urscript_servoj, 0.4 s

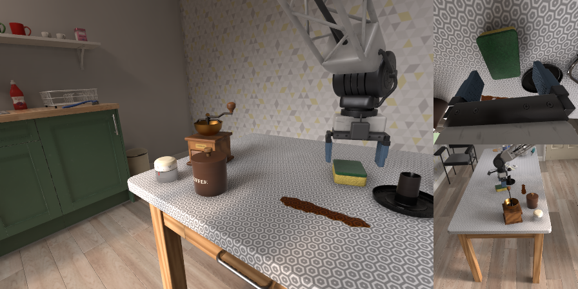R joints -34 45 13 65 0 57 -28, 931 619 62, 0 0 -100, 89 -46 0, 94. Camera 591 157 249, 3 96 -27, 100 -5 -6
servoj([-0.5965, 0.7860, 0.2276, 1.1333, 0.0021, 0.9939, -0.4957])
rq_move(0)

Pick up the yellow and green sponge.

servoj([-0.6041, 0.8263, 0.2306, 1.1036, 0.0080, 0.9793, -0.4916])
rq_move(109)
